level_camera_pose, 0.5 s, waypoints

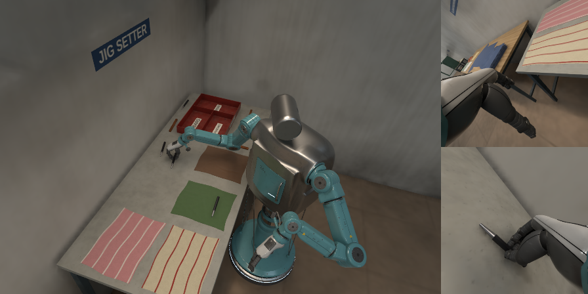R -219 1275 1329, 0 100 0, -100 0 5, 8, tips 15 31 124, 21 55 126, 4 55 126. L 242 1129 590, 0 100 0, 79 0 61, 96, tips 15 12 123, 21 -106 124, 4 -106 125. Base. Camera 1292, 4 66 75, 100 -6 0
R445819582500600500400500505008t500500500i500500500m500500500 L560782398500600500579500561096t500500500i500500500m500500500 B500500500

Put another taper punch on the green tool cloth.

R449808572500600500400500510000t502521493i499487495m501492497 L561782398
